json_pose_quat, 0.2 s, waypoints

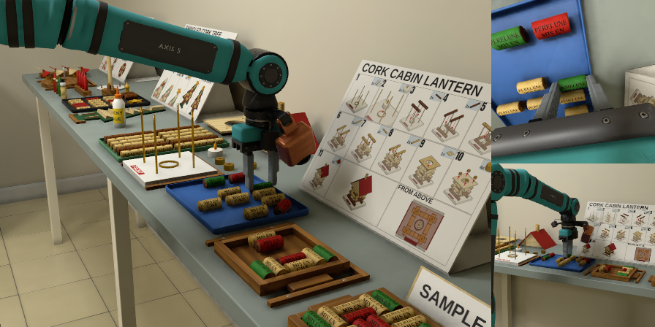R 649 -104 33, 0 0 -100, 100 -6 0, 43. Camera 49 -1037 431, 49 81 -31, 86 -52 0
{"arm": {"position": [0.649, -0.104, 0.033], "rotation": [0.001, 0.728, 0.685, 0.001], "gripper": 0.043}}

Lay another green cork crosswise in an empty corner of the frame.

{"arm": {"position": [0.643, -0.111, 0.063], "rotation": [0.000, 0.710, 0.704, 0.001], "gripper": 0.040}}
